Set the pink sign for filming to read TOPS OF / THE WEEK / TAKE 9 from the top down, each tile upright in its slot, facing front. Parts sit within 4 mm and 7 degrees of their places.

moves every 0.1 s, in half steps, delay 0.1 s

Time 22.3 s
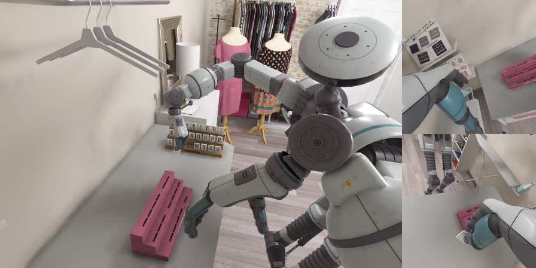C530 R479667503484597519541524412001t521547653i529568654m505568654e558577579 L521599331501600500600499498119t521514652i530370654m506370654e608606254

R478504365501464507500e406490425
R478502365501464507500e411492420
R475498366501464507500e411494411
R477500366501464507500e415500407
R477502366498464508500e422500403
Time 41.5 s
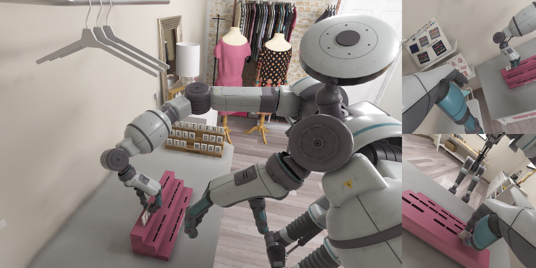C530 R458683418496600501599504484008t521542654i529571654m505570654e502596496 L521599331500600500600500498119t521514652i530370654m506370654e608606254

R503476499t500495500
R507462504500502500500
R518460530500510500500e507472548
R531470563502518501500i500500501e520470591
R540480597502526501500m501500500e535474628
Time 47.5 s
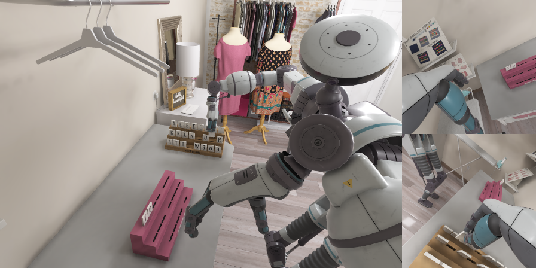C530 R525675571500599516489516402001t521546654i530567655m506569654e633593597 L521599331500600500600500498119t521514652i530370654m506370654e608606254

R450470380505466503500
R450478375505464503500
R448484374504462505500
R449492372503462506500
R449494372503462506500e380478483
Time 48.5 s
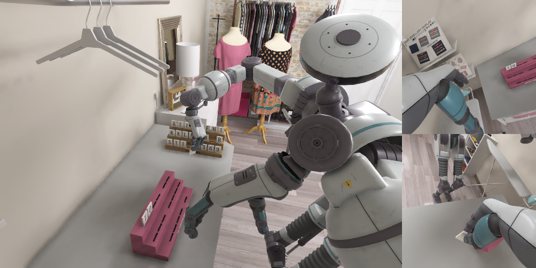C530 R499668507480596518549526417001t521547654i530567655m506569654e577583590 L521600331501600500600499498119t521514652i530370654m506370654e608606254

R448498374501464507500e377486432
R450502375501462507500e378488422
R450502375500462509500e387490417
R450502375498462508500e393498411
R447502376498464508500e401500408
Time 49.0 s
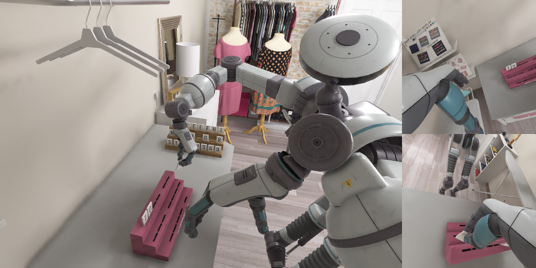C530 R485668474469594512571531437001t521547654i530567655m506569654e546580571 L521599331501600500600499498119t521514652i530370654m506370654e608605254

R449504377498464508500t503515495m500494497e406502402
R451504378497464510500e414504397
R454508384498464508500e426508403
R456510394498468508500e436512406
R463514411498474508500e452514423
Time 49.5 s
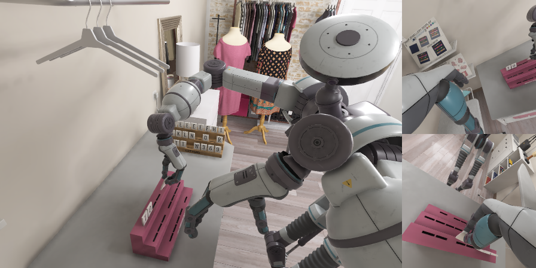C530 R472670443461592499586535463001t521547653i530567655m506569654e522581546 L521599331501600500600499498119t521514652i530370654m506370654e608605254

R470518431499478506500e463514436
R482526461498486504500e479516462
R492530485
R498522499
hold
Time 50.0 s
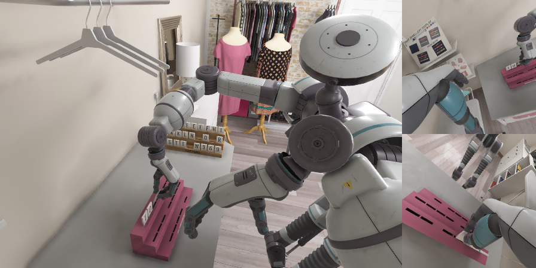C530 R466676430459591493589538474001t521547653i530567655m506569654e513585531 L521599331501600500600499498119t521514652i530370654m506370654e608606254

hold
R502500501
hold
R503504499500504504500
R505506496501508507500
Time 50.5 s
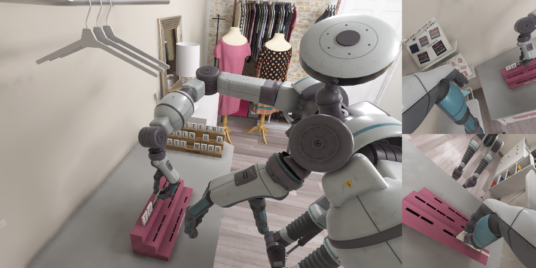C530 R466676430459591493589538474001t521547653i530567655m506569654e513586531 L521599331500600500600500498119t521514652i530370654m506370654e608606254

R504508497499506506500
R501508498
R500508500
R500508500
R500508500
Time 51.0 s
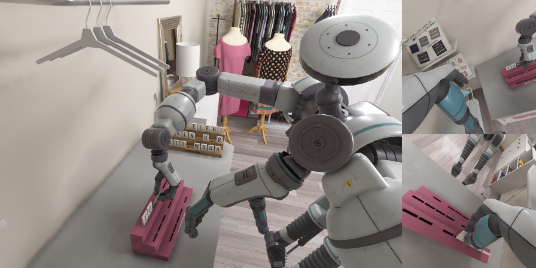C530 R467678429455589494586541470001t521547653i530567655m506569654e513586532 L521599331500600500600500498119t521514652i530370654m506370654e608606254

R500508500
R500508500
R500508500
R500508500
R500500500
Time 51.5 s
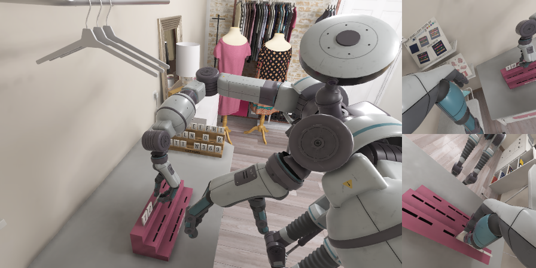C530 R467680429455589494586541471001t521547653i530567655m506569654e513587532 L521599331500600500600500498119t521514652i530370654m506370654e608606254

hold
hold
hold
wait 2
R498498504499500488500
R495496506496496478500t502515495i499487495m501495498
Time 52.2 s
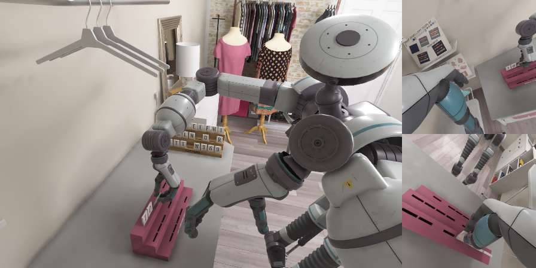C530 R467680429455589494586541471001t521546653i530567655m506569654e513587532 L521599331500600500600500498119t521514652i530370654m506370654e608606254

R490496506493496474500
R489498508495496475500
R486502506498496474500
R479504502503496472500e479516453
R477510493511498474500e472508432
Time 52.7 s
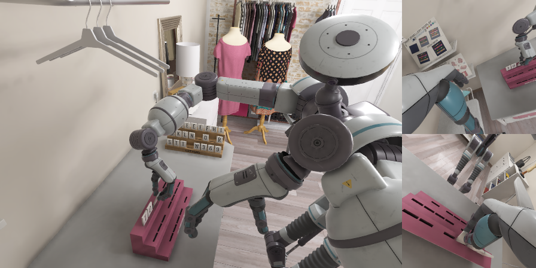C530 R465679431476596489594521472001t521547653i530567655m506569654e512593529 L521599331500600500600500498119t521514652i530370654m506370654e608606254

R478516486519498481500
R485518485520500488500
R492518489516500495500
R496510495510500498500
hold
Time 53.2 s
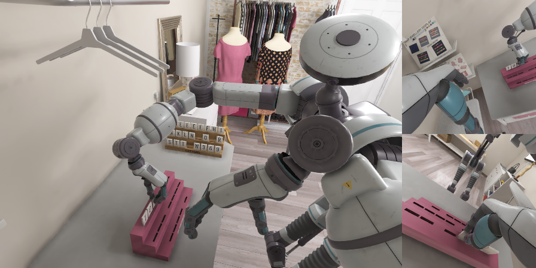C530 R461682428491600502596509475001t521546653i530567655m506569654e506595512 L521599331501600500600499498119t521514652i530370654m506370654e608606254

hold
hold
R497508501t502511497i499490497m500496499
R496508503t501504499i500497499m500499500
R496508503t500499500i500501500m500501500
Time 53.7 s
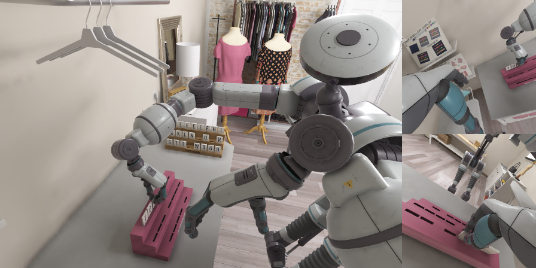C530 R461682429491600503596509475001t521546653i530567655m506569654e506595511 L521599331500600500600500498119t521514652i530370654m506370654e608606254

hold
Ri500501500m500501500
R500500500t500500499i500501500m500501500
R500496500t500497500i500503500m500504500
R500490500t500493500i500509499m500507500
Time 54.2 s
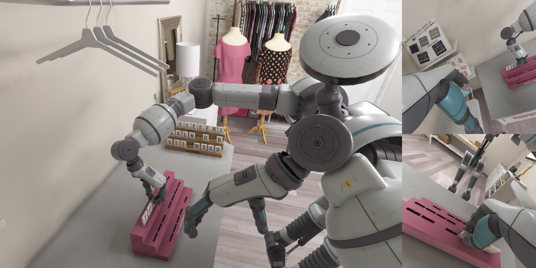C530 R461683429491600503596509475005t521544653i530569656m506570655e506595511 L521599331501600500600499498119t521514652i530370654m506370654e608606254

R503476499t501491500i500511499m500510500
R504464505500502500500t501494500m500507500
R503462533500510500500i500504500m500503500e511472539
R501472568500520500500e522474567
R498482605500528500500e536482595
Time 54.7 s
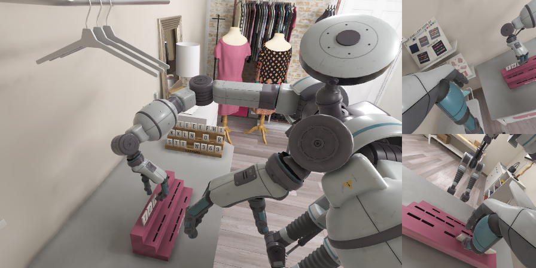C530 R461677431491600503596510473024t522536653i530580655m506581654e506592515 L521599331501600500600499498119t521514652i530370654m506370654e608606254

R497490624499534502500e547490610
R495494637499538502500e558492615
R496496639500540500500e564496612
R496494639500540500500e568494605
R498500639502540501500e569498597
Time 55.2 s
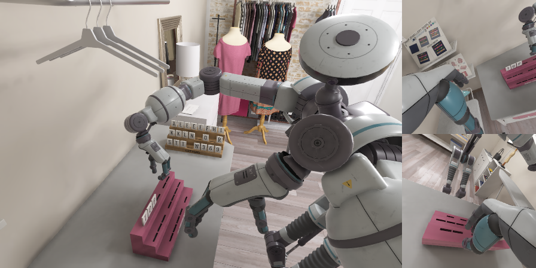C530 R460673462491599506583511445024t522535653i530580655m506580654e519588542 L521599331500600500600500498119t521514652i530370654m506370654e608606254

R496498639502540501500e571498589
R495498641500540500500e570496579
R495500641500540500500e569498572
R495498641502540501500e568496564
R497502640503540499500e566504559
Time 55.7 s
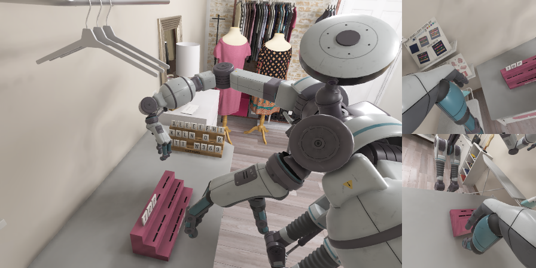C530 R459673498493599509558511419024t522535653i530580655m506580654e537587564 L521599331500600500600500498119t521514652i530370654m506370654e608606254

R496500639502540501500e561504552
R496504639502540501500e562502546
R493500640502540501500e555498537
R497510640502540501500e551502533
R497520640502540501500e542510528
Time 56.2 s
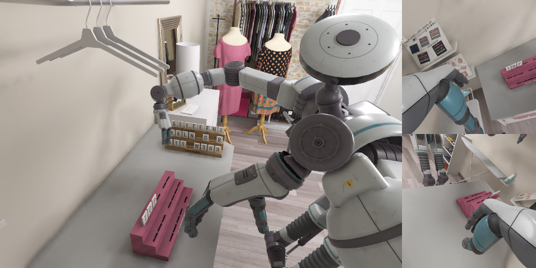C530 R458673538497599512522512403024t522535653i530580655m506580654e556588579 L521599331500600500600500498119t521514652i530370654m506370654e608606254

R494522639502540501500e532512521
R494534634502538501500e522518514
R496544622502534501500e514520507
R497560606502530501500e500526500
R496568577502522501500
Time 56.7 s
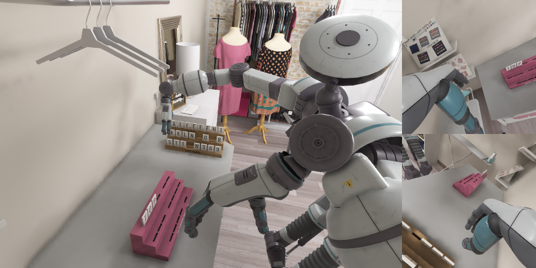C530 R458681569501599512492512401024t522535653i530580655m506580654e561592582 L521599331500600500600500498119t521514652i530370654m506370654e608606254

R497570550502514501500
R495560522502506501500
R497546510
R499524502502502501500
hold
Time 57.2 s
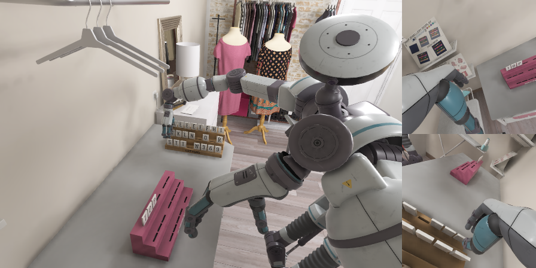C530 R457696582503599512480513403024t522535653i530580655m506580654e558600579 L521599331500600500600500498119t521514652i530370654m506370654e608606254

R501500498502500501500
hold
R500504500t500503500i500498500m500498500
R500514500t500506500i500495500m500495500
R501526498t500506500
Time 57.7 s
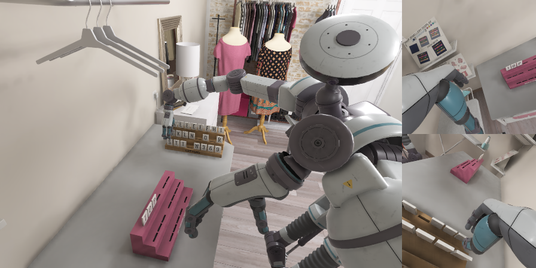C530 R457697582502599513480514403024t522536653i530580655m506580654e558600580 L521599331500600500600500498119t521514652i530370654m506370654e608606254

R502532501501498498500t500506500i500495500m500495500
R501530503t500505500i500495500m500495500
R501524503t500505500i500495500m500495500e490506493
R501516503t500505500i500495500m500495500
Rt499505500i500495500m500495500
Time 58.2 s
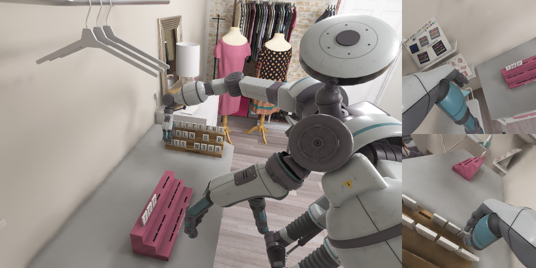C530 R457704582503599514481514403007t522545654i530572655m506572655e556603578 L521599331501600500600499498119t521514652i530370654m506370654e608606254

Rt499501500i500499500m499500500
Rt500507497i499497498m500499498
Rt501512495i499494497m500497498
R500502500t502515495i500491497m500495498
Ri500491497
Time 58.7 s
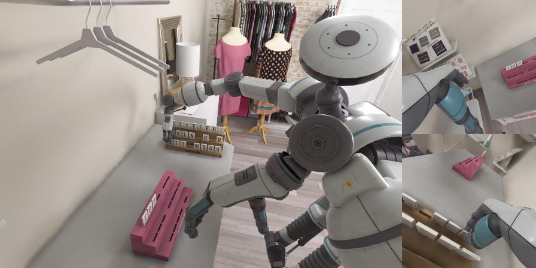C530 R457705582503599514481514403002t522548653i529570654m506570654e555603577 L521599331500600500600500498119t521514652i530370654m506370654e608606254

Rt501513496
R500496500
R500488500
R500480500
R501476498
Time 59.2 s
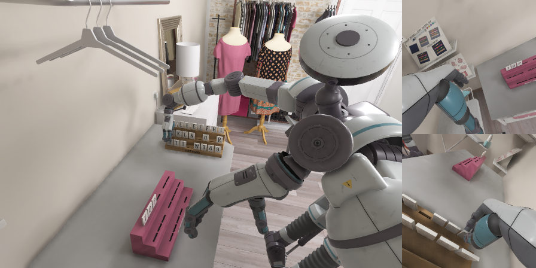C530 R457703582503599514480514403002t521548653i530569654m505570654e556602578 L521599331501600500600499498119t521514652i530370654m506370654e608606254

R499468497
R500458496
R500440491500498500500
R501428480500494500500e520460513
R501414458502488501500e522450514
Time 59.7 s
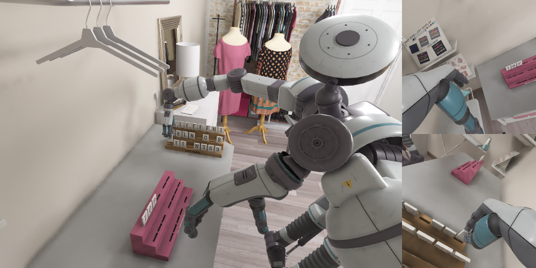C530 R457692581502599514481514403001t521548653i530569654m505570654e559599580 L521599331501600500600499498119t521514652i530370654m506370654e608606254

R506412431504480502500
R509422404505472503500
R512438385505464503500e507468504
R511456370505460503500e489474494
R511468366505458503500e483480489
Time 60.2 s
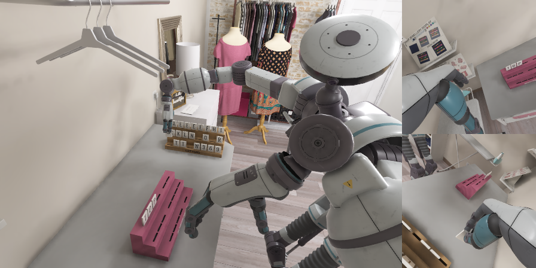C530 R459673559496598518504518402001t521548653i530569654m505570654e564588583 L521599331501600500600499498119t521514652i530370654m506370654e608606254

R512480362505458503500e474486484
R512486362504458505500e465490480
R512496362503458506500e461492475
R512498362503456506500e455490470
R514500363503456506500e449490464
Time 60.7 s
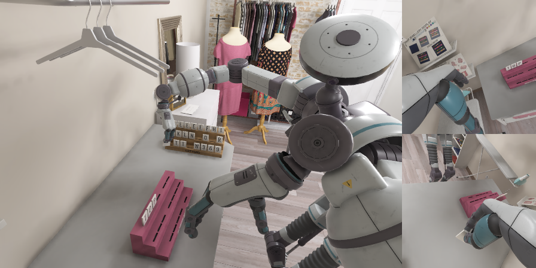C530 R462669524483597520538525411001t521548653i530569654m505570654e557584579 L521599331501600500600499498119t521514652i530370654m506370654e608606254

R514504363503458506500e444494460
R512500362501458507500e443496457
R514502363501458507500e440498451
R513502365500456509500e438498446
R511500366500458509500e438496441
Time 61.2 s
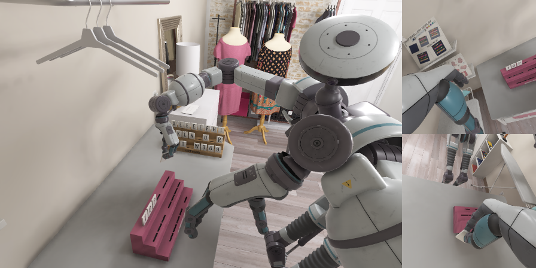C530 R465669489471595514567531433001t521548653i530569654m505570654e542583569 L521599331501600500600499498119t521514652i530370654m506370654e608606254

R512506367498458508500e436500436
R512506367498458508500e438502432
R512508376498460508500e440506429
R512510385499462506500e446506430
R511516404497468505500e454510436
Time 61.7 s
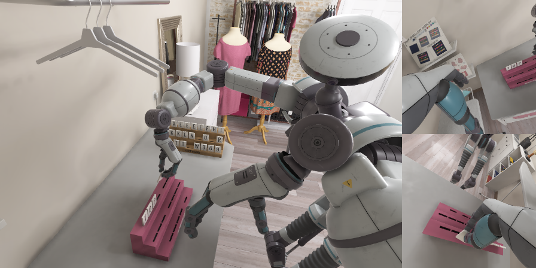C530 R468671455461592500585536461001t521548653i530569654m505570654e526582552 L521599331501600500600499498119t521514652i530370654m506370654e608606254

R505518424497476505500e467510451
R504530457498486504500e481518472
R500530482e491516486
R499522497
R500508500498500499500
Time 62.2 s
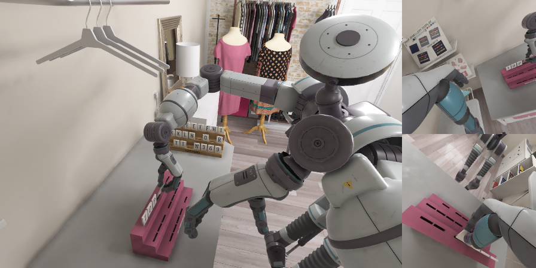C530 R469677441459591494589538474001t521548653i530569654m505570654e518585540 L521599331500600500600500498119t521514652i530370654m506370654e608606254

hold
hold
hold
R499506502501498503500
R499510502501496503500
R502510501
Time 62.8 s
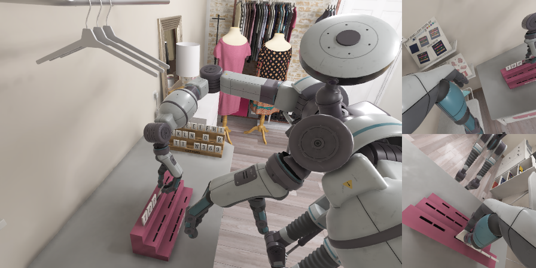C530 R469678441459591493589538474001t521548653i530569654m505570654e518586540 L521599331500600500600500498119t521514652i530370654m506370654e608606254

R501508498m501495497
R500508500
R500508500
R500508500
R500508500
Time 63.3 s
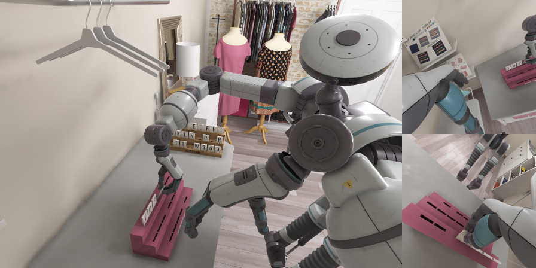C530 R469680441458591493589539476001t521548653i530569654m506570654e518588540 L521599331500600500600500498119t521514652i530370654m506370654e608606254

R500500500
hold
hold
hold
hold
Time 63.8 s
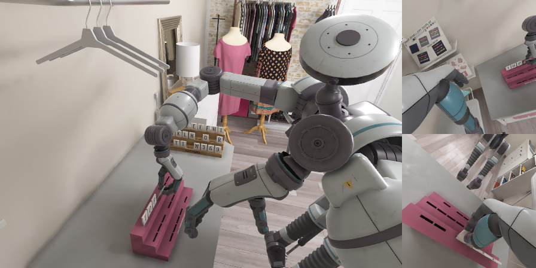C530 R469680440458591493589539476001t521548653i530569654m506570654e518588540 L521599331501600500600499498119t521514652i530370654m506370654e608606254

hold
R496498503498498490500
R495496506495496479500
R492496507493496474500
R490500506495496475500
R484502505499496472500
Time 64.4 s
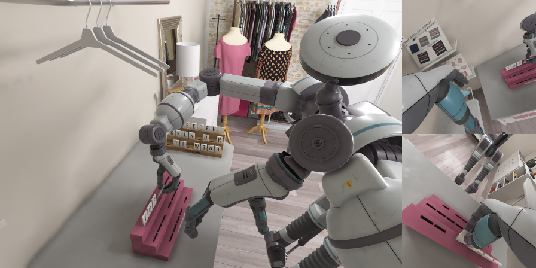C530 R468680441469594489593528476001t521548653i530569654m506570654e517590539 L521599331500600500600500498119t521514652i530370654m506370654e608606254

R479504501503496472500e474514450
R479510493511496474500t502512496e467508433
R480516487519498481500e466504426
R485520485520500488500
R492520489516500495500
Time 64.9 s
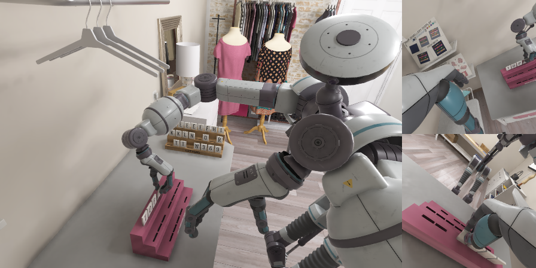C530 R465681441491599494598508480001t521548653i530569654m506570654e511594526 L521599331500600500600500498119t521514652i530370654m506370654e608606254

R497514496
hold
hold
hold
R497506501t502509497i500494498m500497499
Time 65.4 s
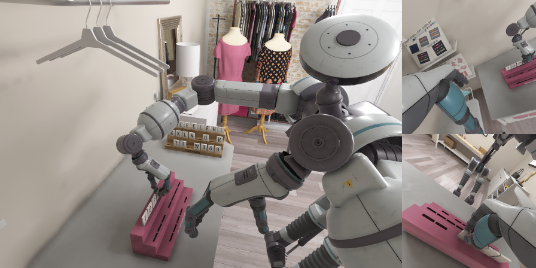C530 R463682440493600501598507480001t522548653i530569654m506569654e508594520 L521599331500600500600500498119t521514652i530370654m506370654e608606254

Rt501503499i500498499m500499499
R497506501t500499500i500501500m500501500
hold
Rt500499500i500501500m500501500
Ri500501500m500501500
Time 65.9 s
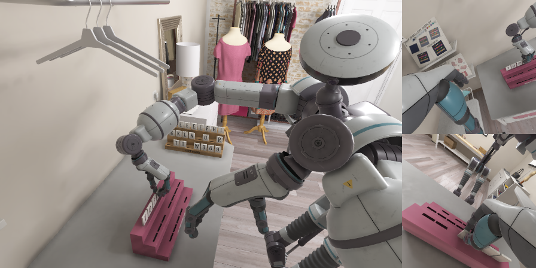C530 R463683440493600501598507480004t522546653i530570654m506571654e508595520 L521599331500600500600500498119t521514652i530370654m506370654e608606254

R500498500t500497500i500503500m500503500
R502492501t500492500i500507500m500507500
R502476501t500491500i500508500m500508501
R506460505500502500500e504476513
R517458533500512500500e517470545
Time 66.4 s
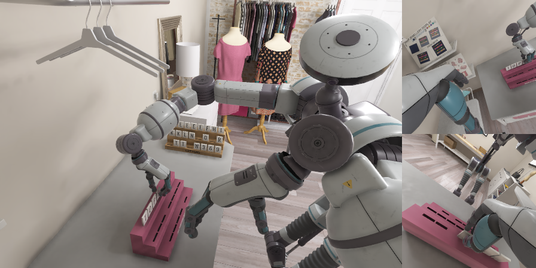C530 R463681440493600501598507480018t521539653i530577654m506577654e508594520 L521599331500600500600500498119t521514652i530370654m506370654e608606254

R528468568502522501500e535474581
R540480602502532501500e556482614
R546488620500538500500e574486631
R548490633500542500500e590488636
R551492637500544500500e602490634
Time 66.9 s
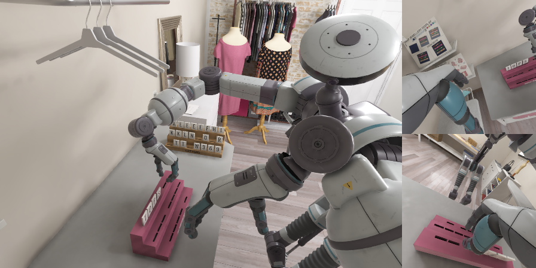C530 R471674458492600504591509460023t521536653i530580654m506580655e519588542 L521599331500600501600500498119t521514652i530370654m506370654e608606254

R554496636500544500500e609494624
R554498636500544500500e617496614
R552498635502544501500e622498604
R551500637503544499500e628500596
R551498637503542499500e630502583
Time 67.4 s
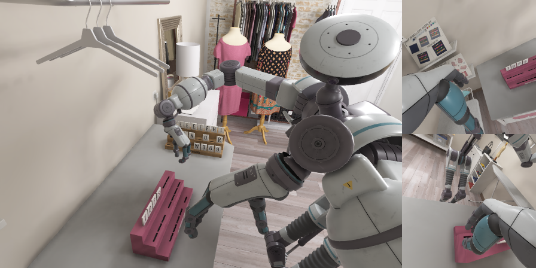C530 R484673493493599507569510428023t521536653i530580654m506580655e548586574 L521599331500600501600500498119t521514652i530370654m506370654e608607254

R553500638503542499500e631502572
R550496634502544501500e634502563
R552504635503544499500e635512552
R551500637502544501500e634514542
R551504637503544499500e625506533
